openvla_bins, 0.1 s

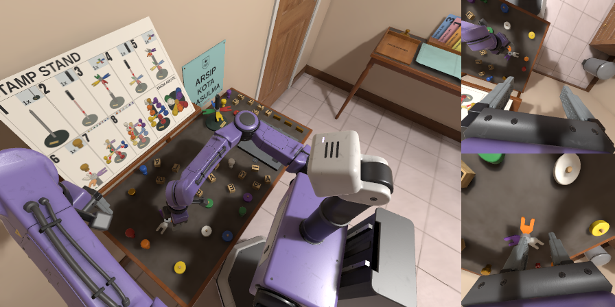R -208 251 852, -26 63 73, 41 76 -50, 43. L -285 156 450, -7 58 81, -41 72 -55, 94. Base. Camera 1673, 8 -58 -81

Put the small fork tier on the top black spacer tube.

118 125 135 130 132 125 116 128 128 128 128 128 128 255 128 128 128
